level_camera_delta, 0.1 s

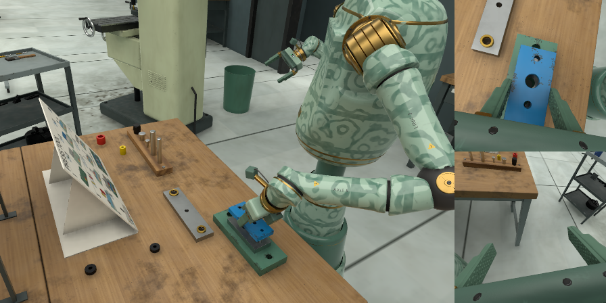R 251 461 1485, -80 57 -19, -45 -37 81, 110. L 114 613 666, -28 87 42, 83 0 56, 56. Base. Camera 699, 4 52 85, 100 -8 0

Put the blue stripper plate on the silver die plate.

R500500500500500500500 L500510500500500500491 B500500500
